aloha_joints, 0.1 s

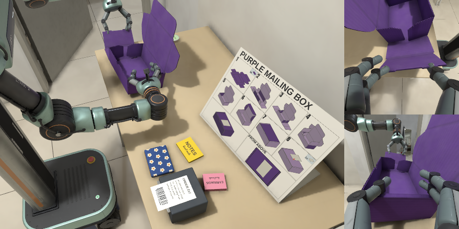R joints 13 -3 70 81 -87 -10, 481 16 908, 2 99 -12, 100 -1 7, 57, tips 0 -30 145, 12 44 147, -12 44 146. L joints 11 42 78 84 -94 -6, 462 357 897, 6 -67 -74, -100 -2 -6, 82, tips 0 60 144, 12 -46 147, -12 -32 146. Torso joints 753. Base. Camera 325 -824 1623, 21 62 -76, 95 -32 -1
[0.195, 0.739, 1.362, 1.467, -1.641, -0.098, 0.65, 0.000, 0.060, 0.144, 0.012, -0.046, 0.147, -0.012, -0.032, 0.146, 0.234, -0.051, 1.221, 1.408, -1.521, -0.178, 0.45, 0.000, -0.030, 0.145, 0.012, 0.044, 0.147, -0.012, 0.044, 0.146, 0.753, 0.000, 0.000, 0.000]

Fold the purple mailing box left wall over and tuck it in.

[0.185, 0.749, 1.388, 1.461, -1.623, -0.141, 0.64, 0.000, 0.046, 0.146, 0.012, -0.048, 0.147, -0.012, -0.056, 0.146, 0.231, -0.051, 1.215, 1.426, -1.515, -0.197, 0.52, 0.000, -0.044, 0.146, 0.012, 0.039, 0.147, -0.012, 0.038, 0.147, 0.750, 0.000, 0.000, 0.002]
